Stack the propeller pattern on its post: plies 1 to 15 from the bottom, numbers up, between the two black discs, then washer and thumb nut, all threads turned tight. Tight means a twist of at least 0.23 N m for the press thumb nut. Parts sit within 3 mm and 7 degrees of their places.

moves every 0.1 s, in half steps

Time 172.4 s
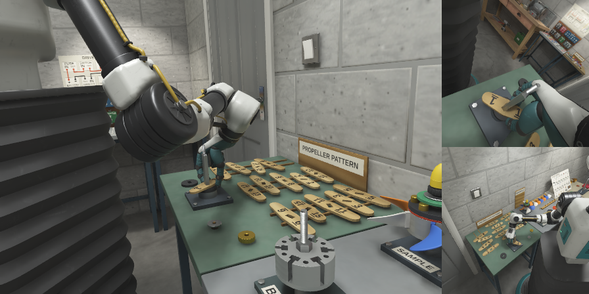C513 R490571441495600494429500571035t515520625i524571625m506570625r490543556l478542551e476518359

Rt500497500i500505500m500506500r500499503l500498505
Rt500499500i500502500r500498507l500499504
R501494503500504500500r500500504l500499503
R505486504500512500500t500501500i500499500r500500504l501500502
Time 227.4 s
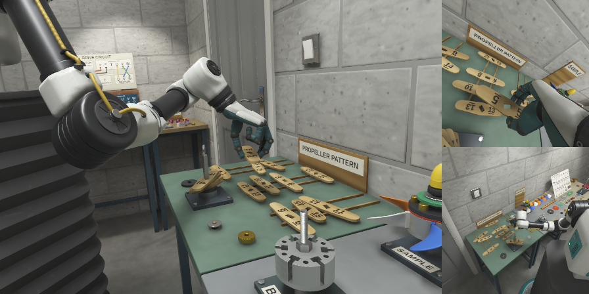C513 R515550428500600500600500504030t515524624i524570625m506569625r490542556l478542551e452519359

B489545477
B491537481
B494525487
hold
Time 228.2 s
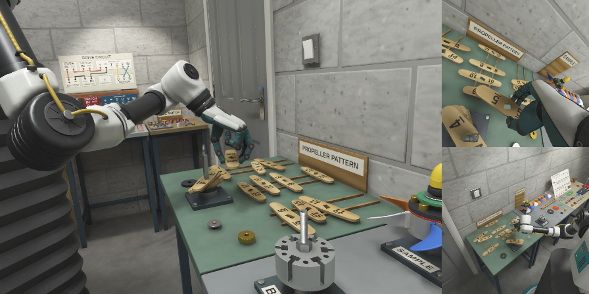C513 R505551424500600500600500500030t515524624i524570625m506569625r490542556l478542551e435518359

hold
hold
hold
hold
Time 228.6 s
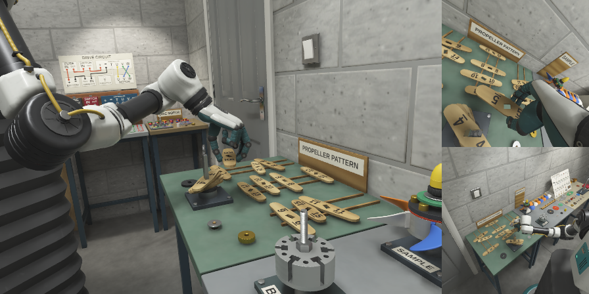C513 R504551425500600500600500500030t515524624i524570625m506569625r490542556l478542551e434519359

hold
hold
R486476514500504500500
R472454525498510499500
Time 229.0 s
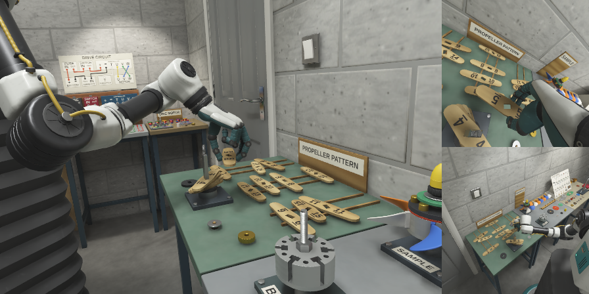C513 R503549426500600500600500498030t515524624i524570625m506569625r490542556l478542551e434519360

R449436539496518498500
R432438543496524498500
R425462538496520498500
R435490527496514498500
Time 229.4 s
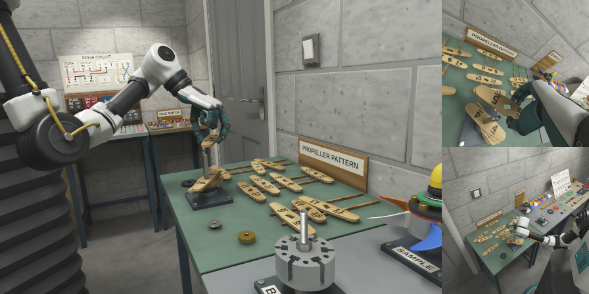C513 R492540432501600499599499486030t515524624i524570625m506569625r490542556l478542551e423526378

R458506513
R481504505
hold
hold
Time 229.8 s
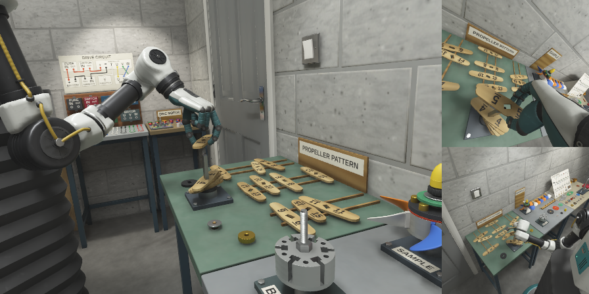C513 R487541434501600498599498483030t515524624i524570625m506569625r490542556l478542551e416528383

hold
hold
R497498501t503520495r500501500
hold
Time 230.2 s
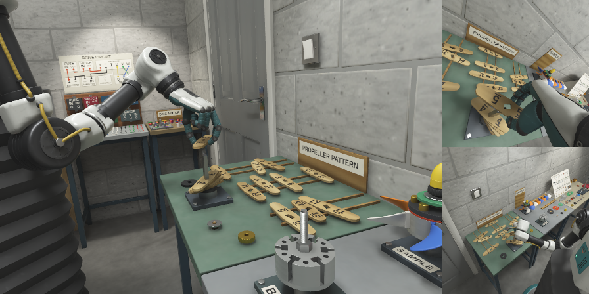C513 R487541434501600498599498483030t515524624i524570625m506569625r490542556l478542551e416528383

R498500499503500499500
R496500500503498497500
R495502502503498497500
R495506502
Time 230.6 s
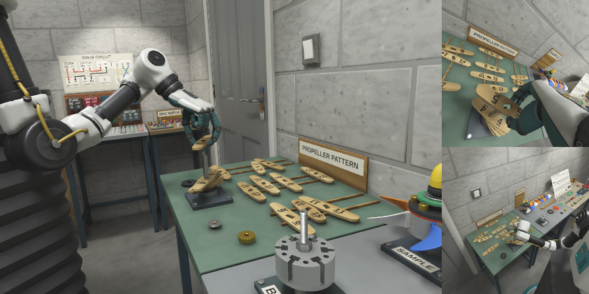C513 R487541434503600500599497484030t515524624i524570625m506569625r490543556l478542551e415528382

R497508501
R498510499
R498516499
R497528501
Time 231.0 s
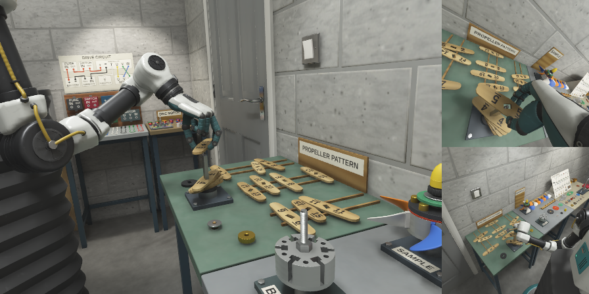C513 R487545433503600499599497484030t515524624i524570625m506569625r490543556l478542551e414528381

R497532501
R497526501
R499520502t501519495
R499518502
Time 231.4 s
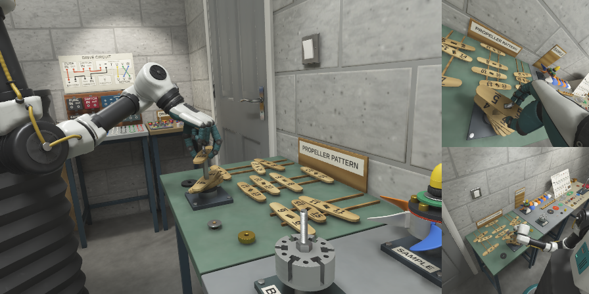C513 R487550434503600499599497484030t515524624i524570625m506569625r490543556l478542551e412528379

R499524502
R497530501
R497540501
R497546501
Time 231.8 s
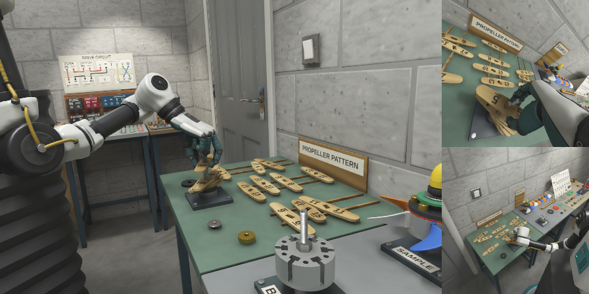C513 R487556434503600499599497484030t515524624i524570625m506569625r490543556l478542551e411528378

R497548501
R499544502
R499532502
R499518502
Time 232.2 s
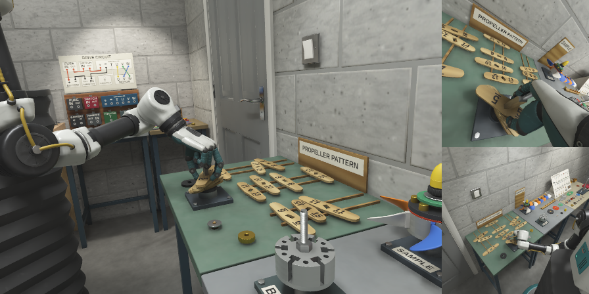C513 R487565434503600499599497484030t515524624i524570625m506569625r490543556l478542551e409529377

R497506501t501510498i499495499m500496499
Rt501500500i500500501m500499500
R497498501500500500500t500498500i500502500m500502500
Rt500496500i500504500m500504500
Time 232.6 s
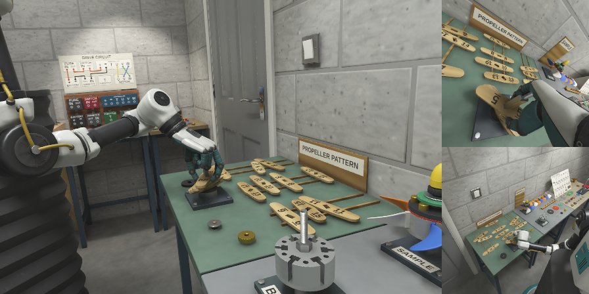C513 R487565434503600500599497484033t515522624i524571626m506570626r490543556l478542551e409529377

Rt500495500i500506499m500507500r500499502l500499501
Rr500497503l501497503
Ri500502500m500503500r500498506l501498505
R501496498t500502500m500499500r500499508l501499507
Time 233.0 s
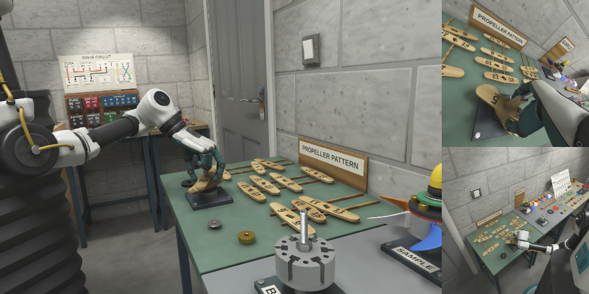C513 R486565434502600500599498484044t515518624i524577625m506576626r490540559l479539554e409529377

R509482489500498500500t500508499i500496500m500496499
R524468473500494500500t500502500i500497500m500497500r500500504
R549466451500488500500t500506499i500496499m500497499r500500501
R572476432500482500500t500498500i500499500m500500501
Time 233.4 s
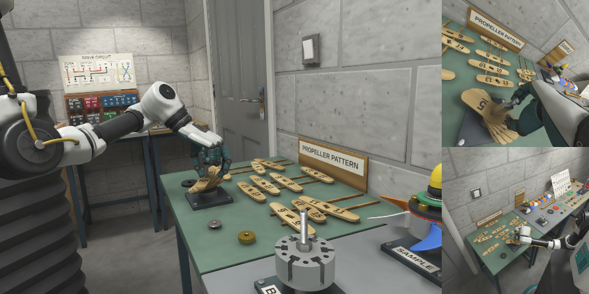C513 R493561427502600500599498489034t515523624i524573625m506573625r490540566l479539559e415527370

R586494423500478500500m500501500
R591510423499478502500m500501500
R588522429499478502500
R588528430500478500500
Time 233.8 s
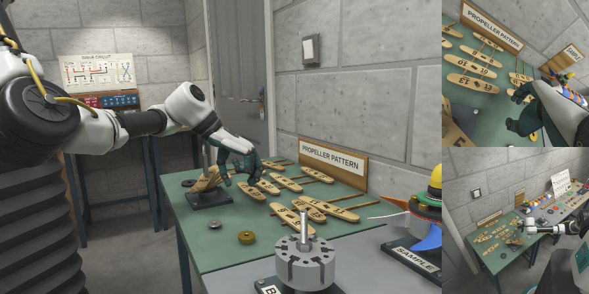C513 R511564412501600500600499505038t515521624i524573625m506573625r490540566l479539559e436513347

R587532432500476500500
R587536432500476500500
R589536431500474500500
R587536432500474500500
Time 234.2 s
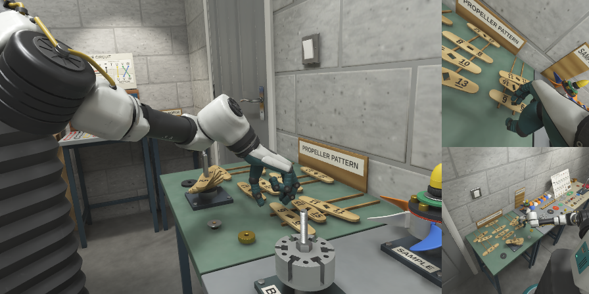C513 R528571399500600500598500521038t515521624i524573625m506573625r490540566l479539559e447501340

R574530442500478500500
R555522458500482500500
R529512477
R510504491499496497500
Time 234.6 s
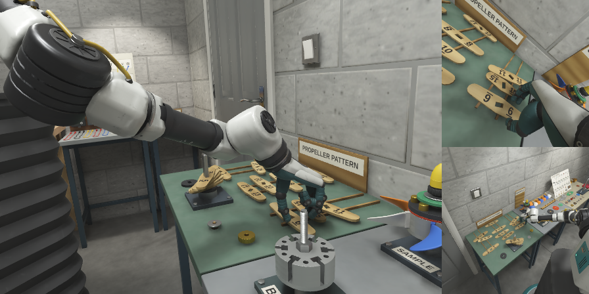C513 R538576391499600500595501531038t515521624i524573625m506573625r490540566l479539559e451499342

hold
hold
R497498501500500500500
hold
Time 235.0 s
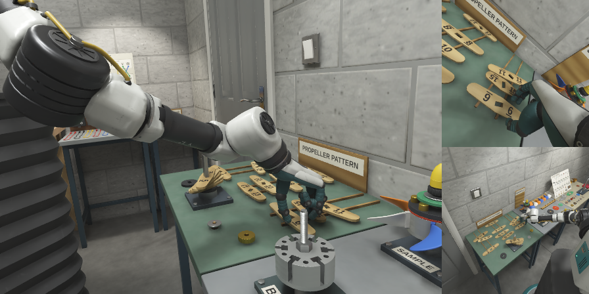C513 R538576391500600500595500532038t515521624i524573625m506573625r490540566l479539559e451499342

R497500503
R497504503
R497508503
R497510501
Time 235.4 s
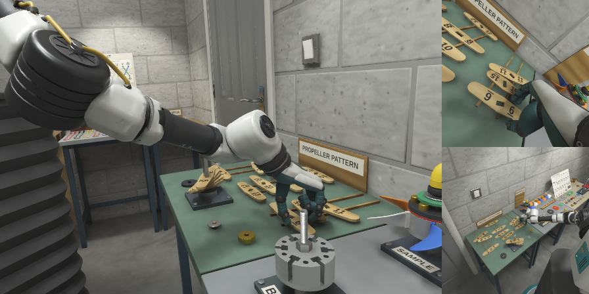C513 R538577391500600500595500532038t515521624i524573625m506573625r490540566l479539559e450500343

R499510502
R497508501
R497506501t500504500i500495500m500495500
hold
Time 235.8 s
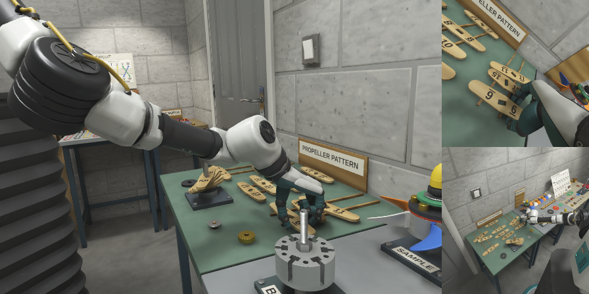C513 R538580391500600500595500532034t515522624i524571626m506571625r490540566l479539559e449502345

Ri500495500
Rt500499500i500499500m500495500
hold
Rm500498500
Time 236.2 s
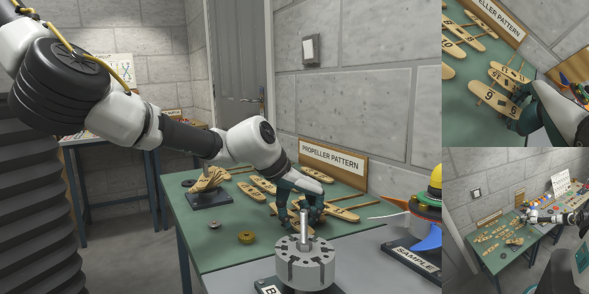C513 R538580391500600500595500532032t515521624i524569626m506567625r490540566l479539559e449502345

Rt501509499i499495499m500499499
R497494503t501517497i499492498m500496498r500500497l500500498
R487480510500502500500t502522495i499489497m499492497
R474462522500506500500t501519495r500500497l501500497
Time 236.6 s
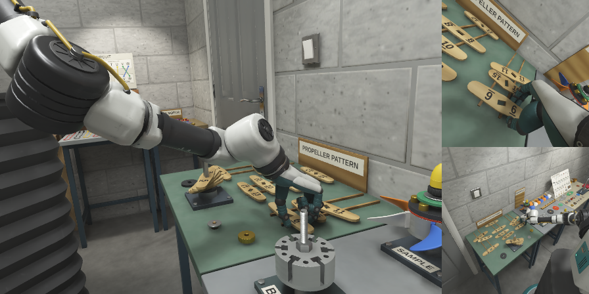C513 R537578392500600500595500531028t515525624i524568625m506567625r490540563l479539557e449502344

R455442535500514500500t502520495i499488497m499490497r500500497
R439430546500520500500l501501498
R431424551500524500500r500500497l500500498
R428422552499524502500
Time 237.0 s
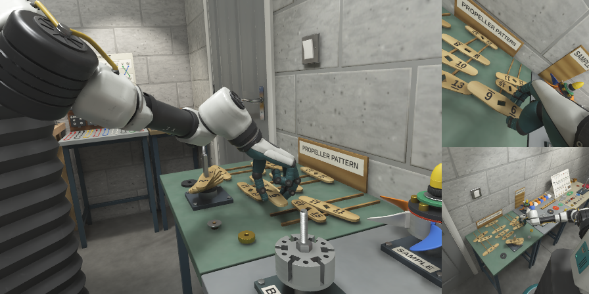C513 R525565400501600500598499518028t515524624i524567625m506566625r490540560l479540555e449496337

R429424555499524502500t502520494r500501497l500500498
R429424557499520502500
R428428559499516502500r500501498l500501498
R426428558497512501500
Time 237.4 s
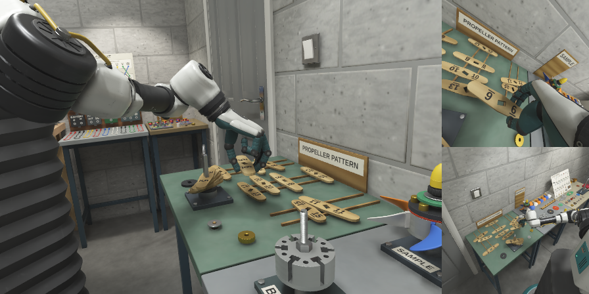C513 R512551411500600500600500505028t515524624i524567625m506566625r490541558l478540552e449497337

R425432560r500501498
R422438563499504502500l500501499
R418450566499504502500
R418464566500506500500r499502499l500501499
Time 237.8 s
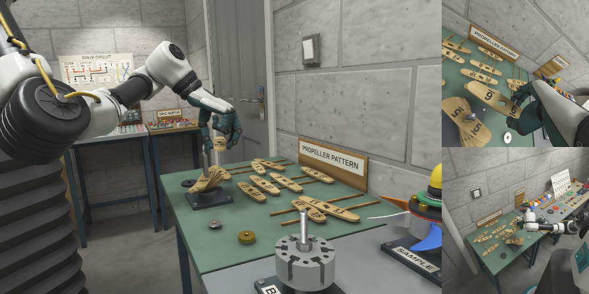C513 R499541420500600500600500501028t515524624i524567625m506566625r490542556l478541551e438513351

R430486558
R445504544
R468512526
hold
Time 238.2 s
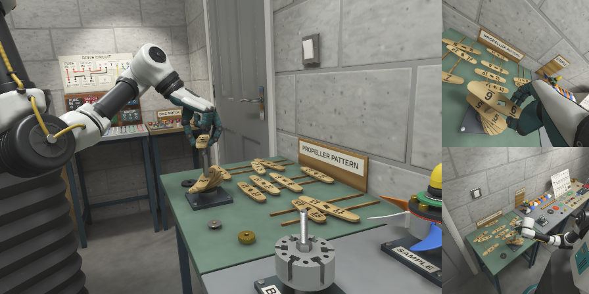C513 R487541429501600499600499499028t515524624i524567625m506566625r490543556l478542551e421526369

R497502501
hold
hold
hold
